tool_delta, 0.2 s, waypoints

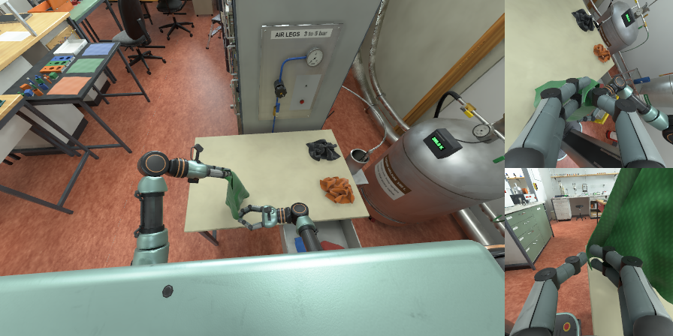R -44 718 203, -98 17 -1, -1 0 100, 2, tips 0 -10 145, 12 9 147, -12 10 147. L -92 538 311, 77 60 22, 62 -61 -50, 0, tips 0 1 145, 12 -5 148, -12 -1 146. Base. Head -4 58. Camera 1640, 0 85 53, 100 0 0

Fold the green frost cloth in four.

R500501501500500500498t500505500i500495500m500495500 L500500500500500500500t500477485i500522489m500518490 B500500500
